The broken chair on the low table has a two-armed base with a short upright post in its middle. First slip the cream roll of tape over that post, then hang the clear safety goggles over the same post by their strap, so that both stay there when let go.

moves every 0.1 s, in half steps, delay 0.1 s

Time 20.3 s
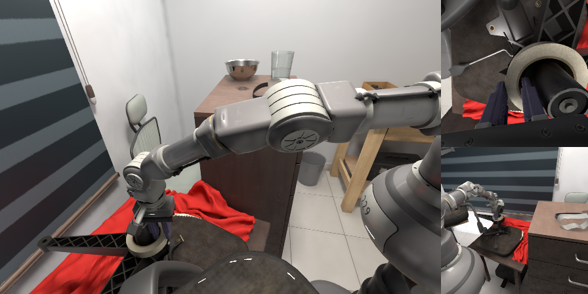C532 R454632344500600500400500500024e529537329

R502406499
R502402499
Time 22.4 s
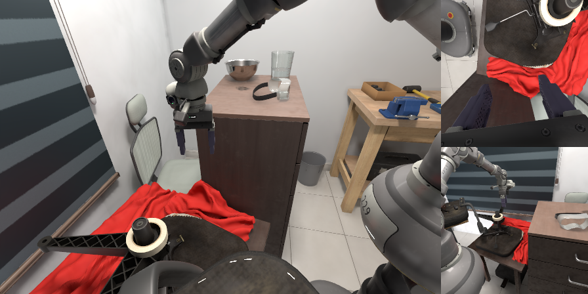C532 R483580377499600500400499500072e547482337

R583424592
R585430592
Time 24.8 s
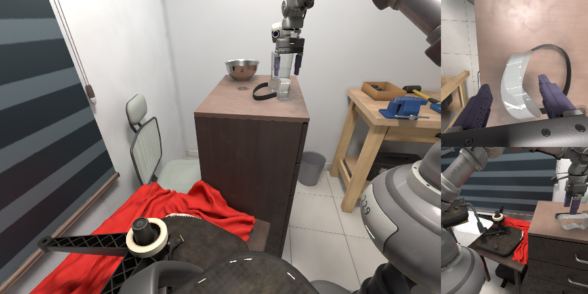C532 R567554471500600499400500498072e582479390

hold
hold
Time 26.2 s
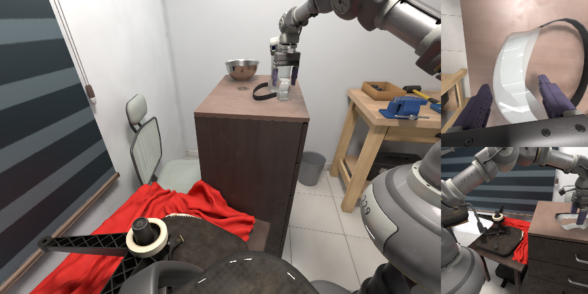C532 R569567481500600500400500498072e582491399

hold
hold
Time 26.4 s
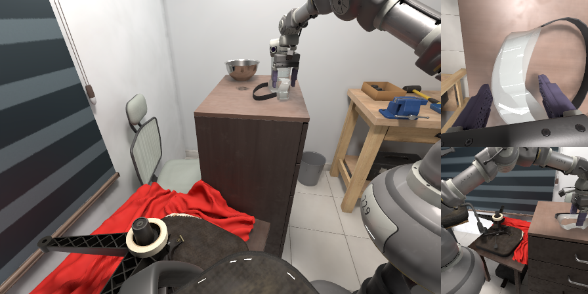C532 R568569481500600500400500498072e582491399

hold
R500500500500500500460
R500498500500500500460
R500498498500500500460
hold
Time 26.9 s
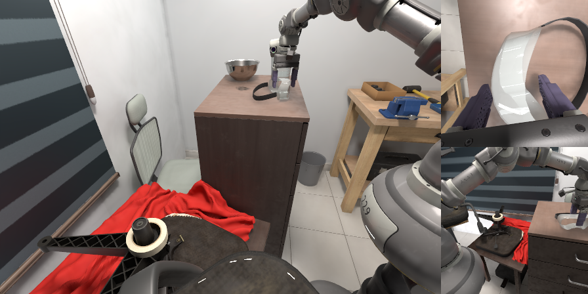C532 R568569481500600500400500498072e582491399

R500500498500500500460
R500500500500500500460
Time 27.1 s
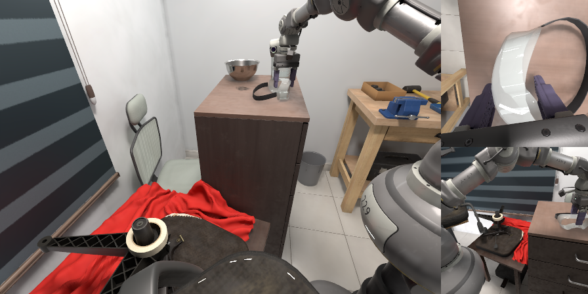C532 R569569481500600500400500498048e582491399

R500500500500500500490
R500500500500500500490
R500486500500500500490
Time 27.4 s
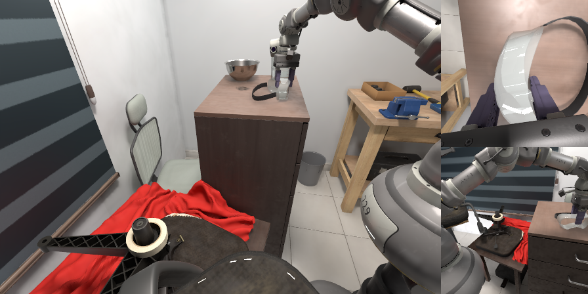C532 R569569481500600500400500498047e582491399

R500462500
R495436495
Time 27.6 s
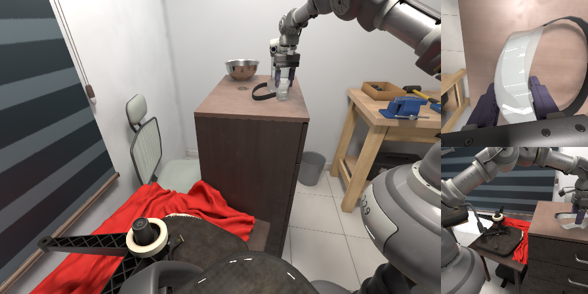C532 R568568481500600500400500498047e582491399

R487420485
R484428480
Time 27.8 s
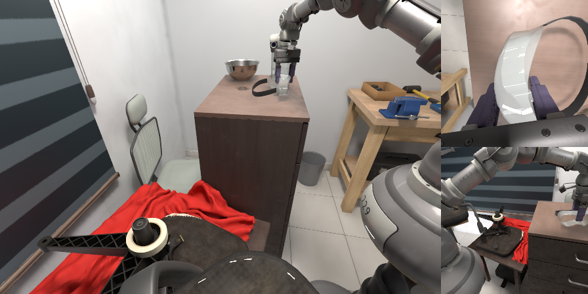C532 R568562480500600500400500498047e582490399

R487454485
hold
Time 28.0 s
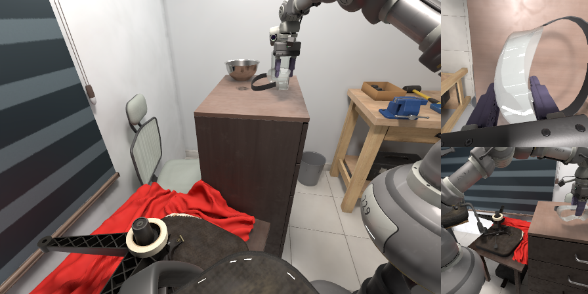C532 R567556479500600500400500498047e582487397

hold
hold
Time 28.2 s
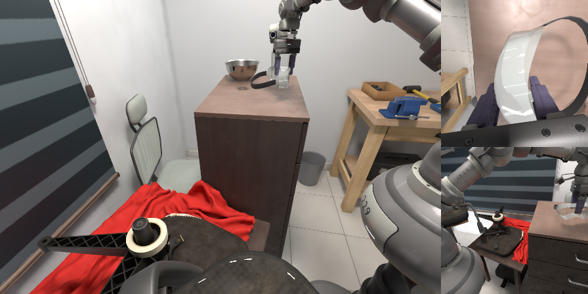C532 R566555478500600500400500498047e582486396

hold
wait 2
R476498472
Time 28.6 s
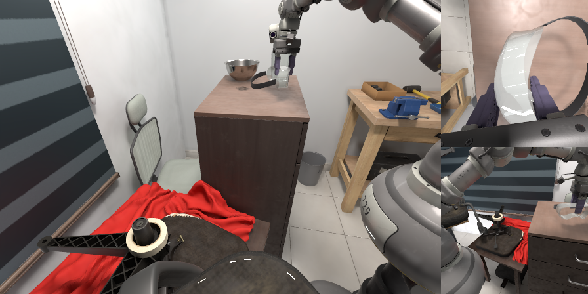C532 R566555478500600500400500498047e582486396

R452498441500498500500
R426496412500496500500
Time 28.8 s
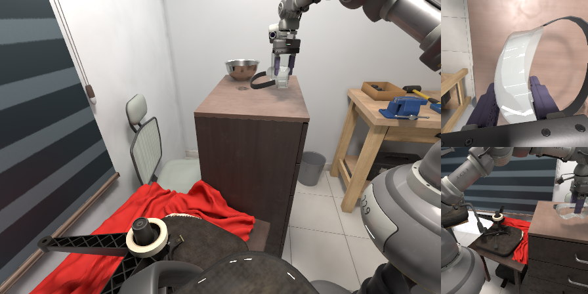C532 R565555477500600500400500498047e582485395

R416496397500492500500e455448421
R412498395500490500500
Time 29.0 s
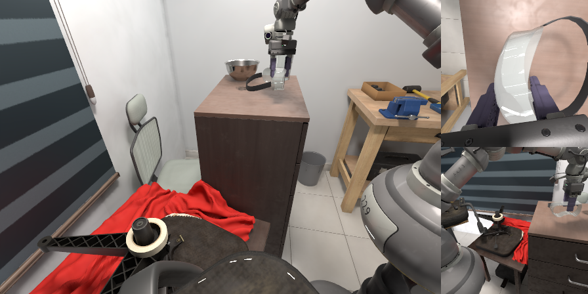C532 R558555469500600500400500496047e579481390

R412500395500488500500
R410498394500488500500
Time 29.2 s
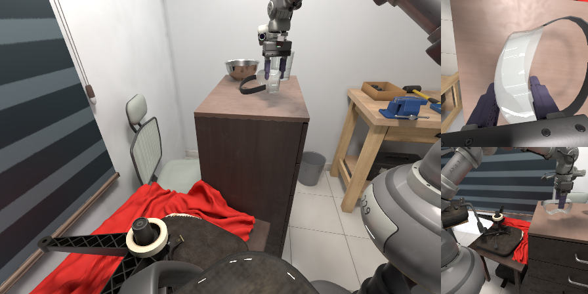C532 R551555460500600501400500493047e575477383

R411498392498488500500
R411498392498488500500
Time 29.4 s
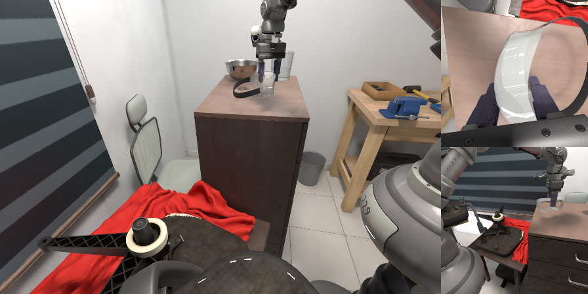C532 R545555454500600501400500491047e572473377

R411500392498486501500
R410502394500486502500
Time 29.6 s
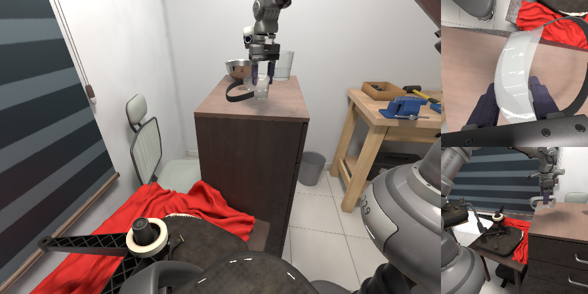C532 R538555445500600500401500487047e570471371

R412504395500486500500
R412510395500488500500
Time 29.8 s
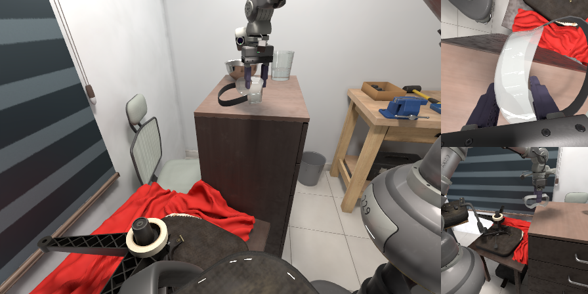C532 R529555434500600500402500482047e569469366

R411514392498488500500
R412520395498488500500
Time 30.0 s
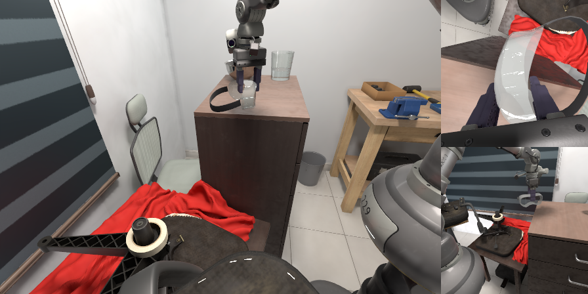C532 R521556425500600501402500479047e567468361

R414526395500486502500
R414532397500486502500
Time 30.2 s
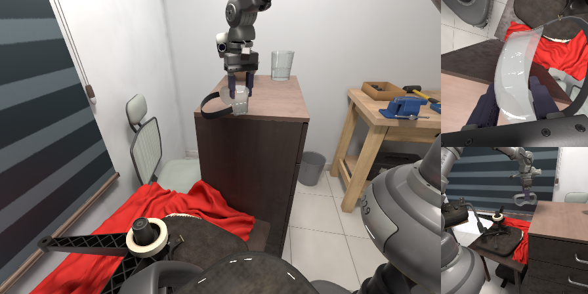C532 R514558417500600500403500475047e564468357

R414538397500486502500
R415542399500488500500
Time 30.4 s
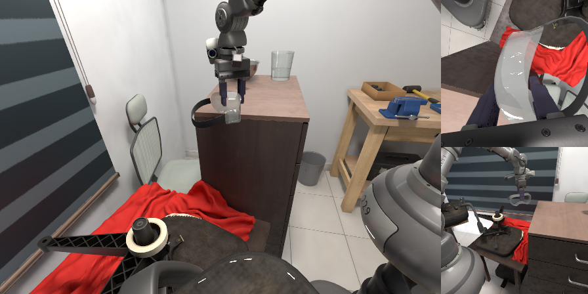C532 R509560410500600500404500472047e562469353

R417548400500488500500
R419552402500488500500
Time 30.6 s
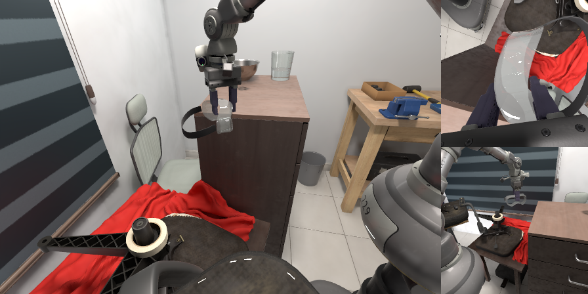C532 R500565400500600500405500468047e559471350

R420558405500486502500
R422564405500486502500e452548460
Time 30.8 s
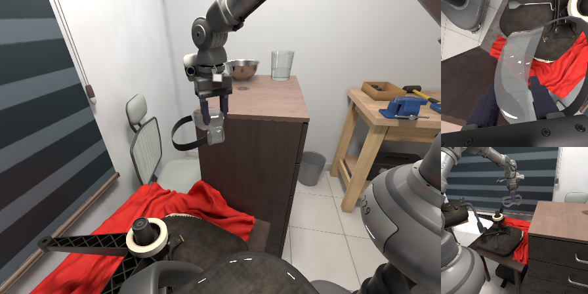C532 R493569392500600500406501465047e555473346

R423568408500486502500
R423572410500488502500
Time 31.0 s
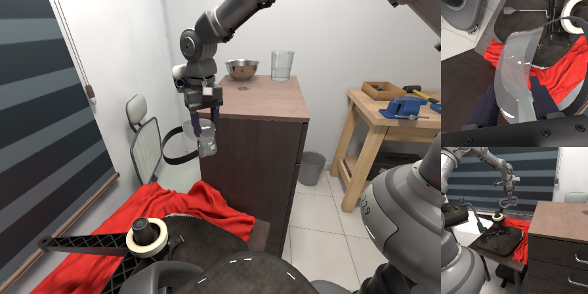C532 R487574384500600500408500461047e551477343

R426576412500488502500
R428580415500488502500
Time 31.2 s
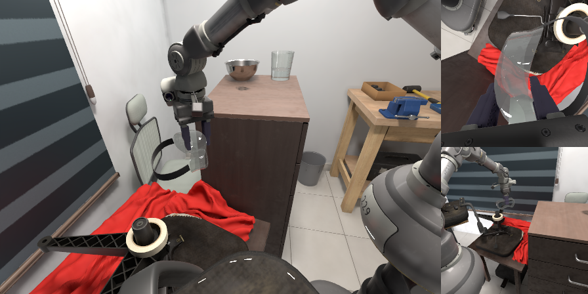C532 R480580376500600500409500458047e547482340

R430582415500488502500
R431582418500490502500
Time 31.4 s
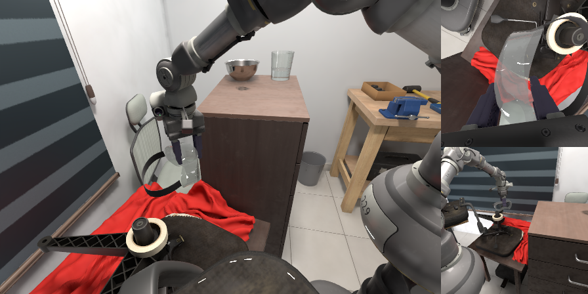C532 R474587369500600500411500455047e543488338

R434580423500492502500
R442568433500494502500
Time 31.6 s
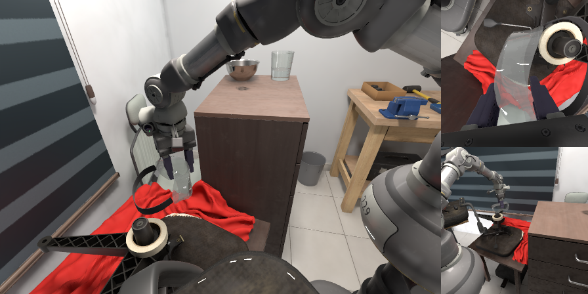C532 R469594362500600500412500452047e539495335

R455554446
R473532467
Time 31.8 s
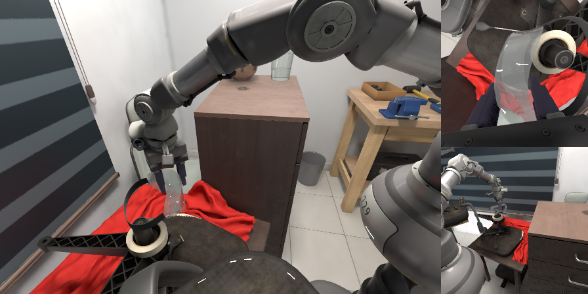C532 R464600357500600500413500450047e536502333

hold
hold
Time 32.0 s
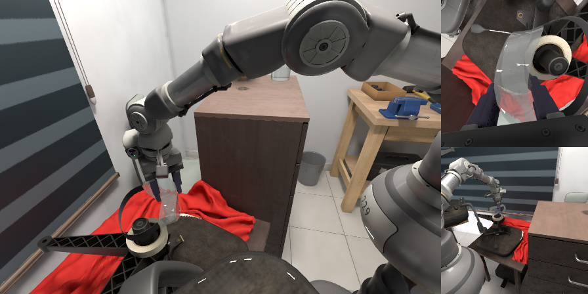C532 R461603354500600500413500450047e534506332

hold
R500498500
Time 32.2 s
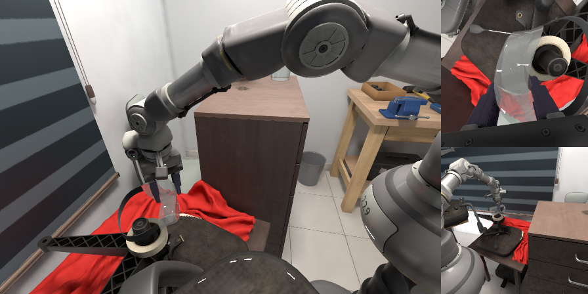C532 R461603354499600500413499450047e534507332

hold
R502506500500500502500
R503522503499500504500
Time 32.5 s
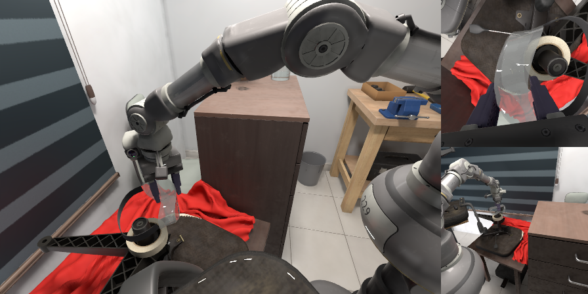C532 R461603354500600500413499450047e534507332

R507540504496500509500
R509558506493500513500
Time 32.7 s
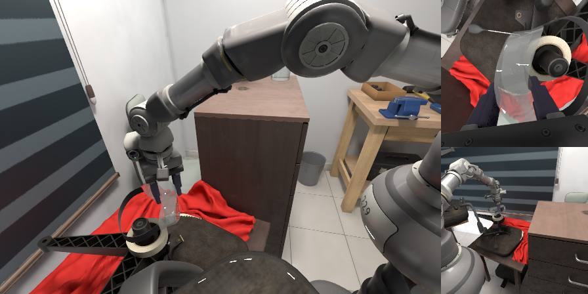C532 R461605354498600499413498450047e534507332

R513568507490500516500
R515576508489500520500
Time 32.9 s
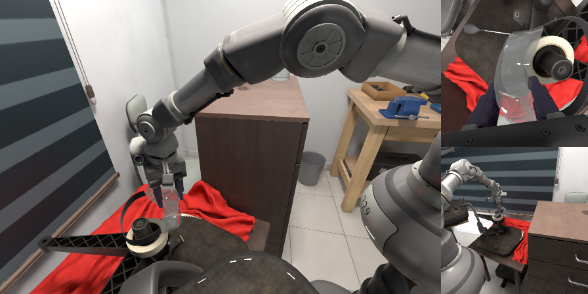C532 R462610354495600497413494450047e534507333

R513578507486500523500
R511576505485500527500
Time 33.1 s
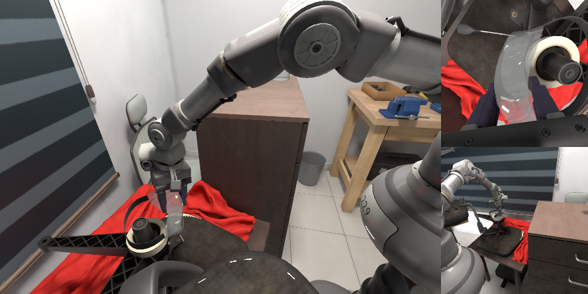C532 R463617355489599494414488450047e534508336

R507568504483500529500
R504562501482500531500
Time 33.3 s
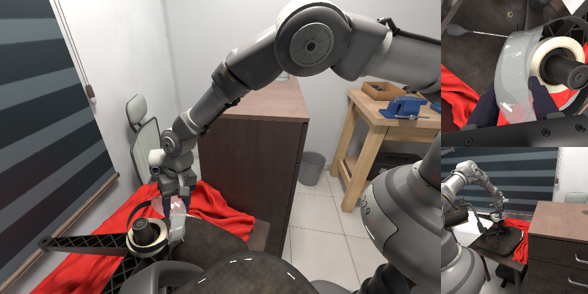C532 R464623355482598490415479451047e534509340

R500552500482500531500
R499546498483500529500
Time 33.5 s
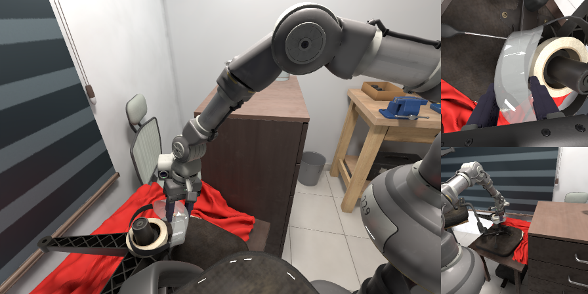C532 R464629355474595485417470452047e535510347

R497536497485500527500
R495528497486500523500
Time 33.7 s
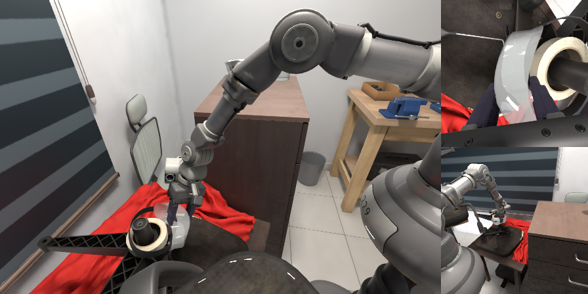C532 R464632355468593482420463453047e536512355

R494518499490500516500
hold
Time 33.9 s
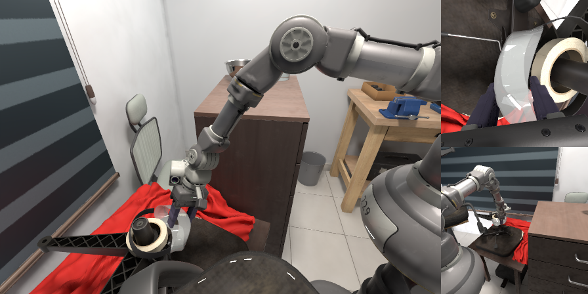C532 R464635355460589477423454455047e538515363

hold
hold
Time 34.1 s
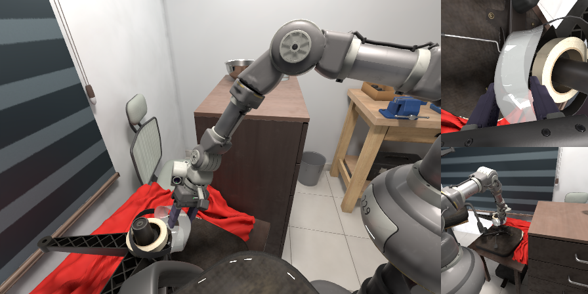C532 R464636355459588476424452456047e540517367

hold
R500500500500500500500
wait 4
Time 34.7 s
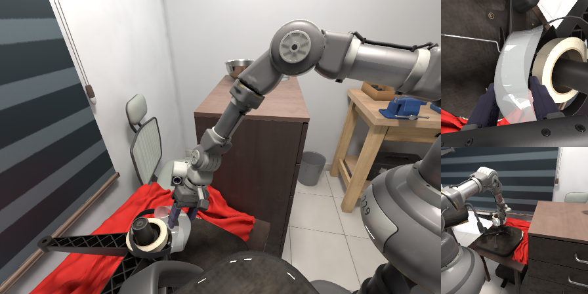C532 R464636355459588476424452456047e540517367

hold
hold
hold
R500500500500500500512
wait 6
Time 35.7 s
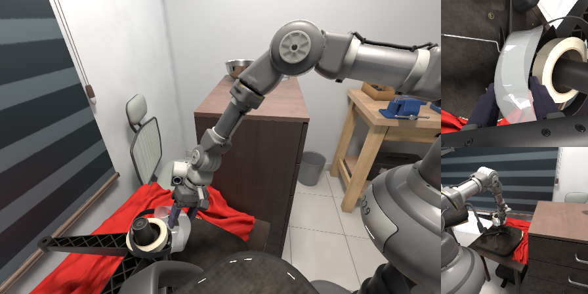C532 R464636355459588476424452456047e540517367

hold
R502496500
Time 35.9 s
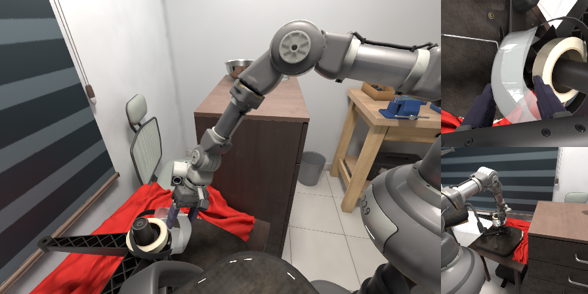C532 R464636355459588476424452456057e540517367

R504484501500500502500
R509468504
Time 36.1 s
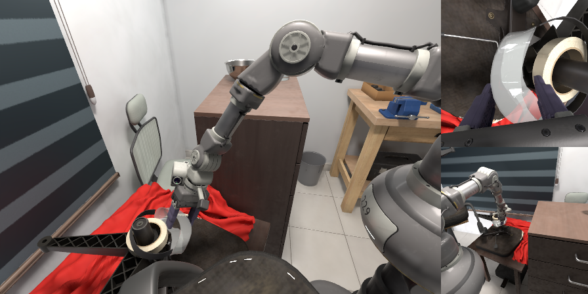C532 R464636355459588476424452456059e540517367

R520450511
R527432515
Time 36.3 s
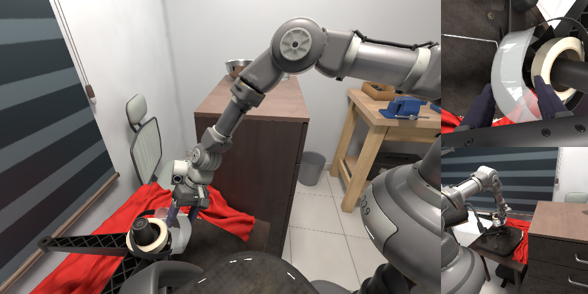C532 R464634355458588476424452456059e541516368

R533412518
R533398518
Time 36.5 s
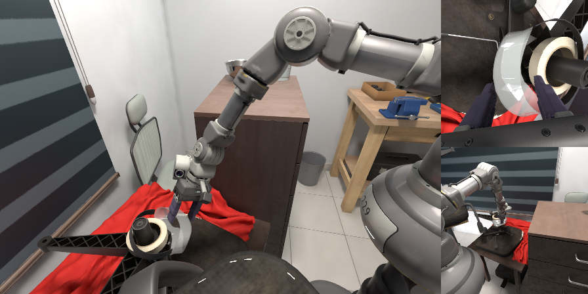C532 R466629357458587476425452456059e543511370

R527390515
R522392511
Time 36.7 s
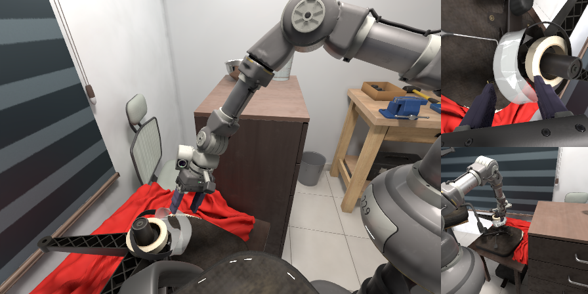C532 R469621358458587476425451456059e546503370

R515408508
R509428504
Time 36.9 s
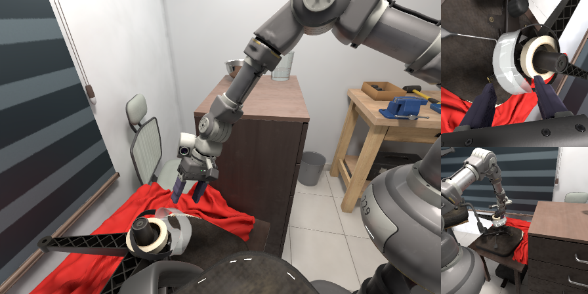C532 R470614359458587476425451456059e549495370

R505456503
hold
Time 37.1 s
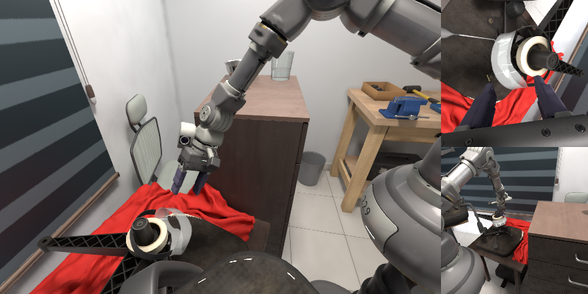C532 R472607360458587476425451456059e551490368

hold
hold
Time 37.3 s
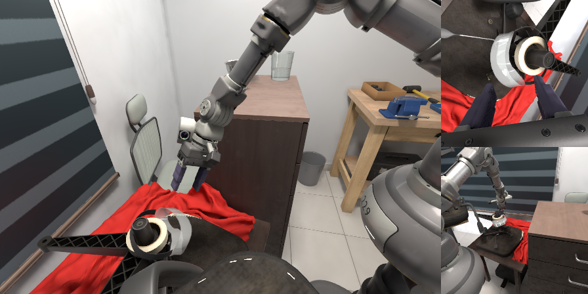C532 R472603360458587476425451456059e552488367

hold
hold
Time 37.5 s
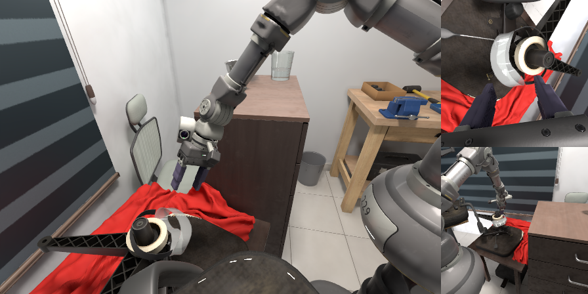C532 R472603360458588476424452456059e552488367

hold
hold
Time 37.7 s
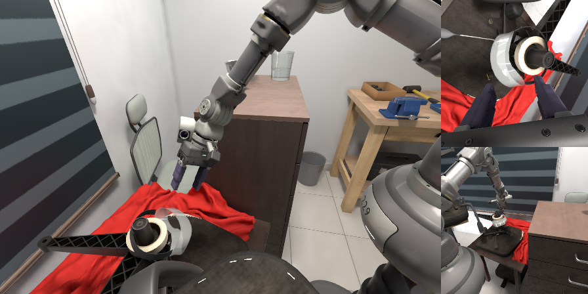C532 R472603360458588476424452456059e552488367

hold
hold
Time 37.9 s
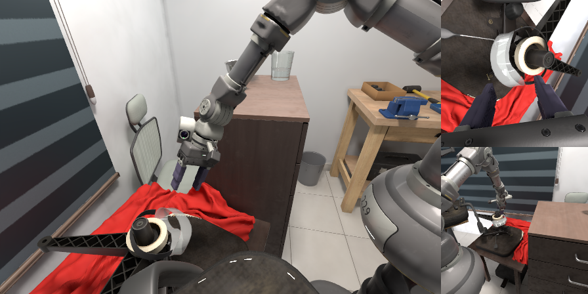C532 R472603360458588476424452456059e552488367

hold
hold
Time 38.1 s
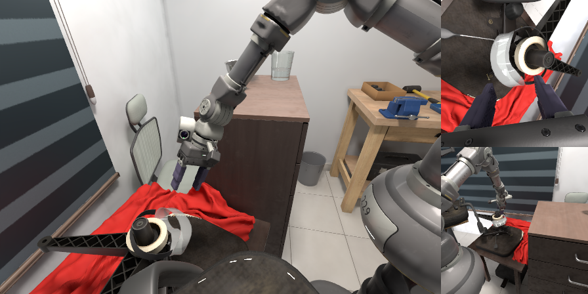C532 R472603360458588476424452456059e552488367

done
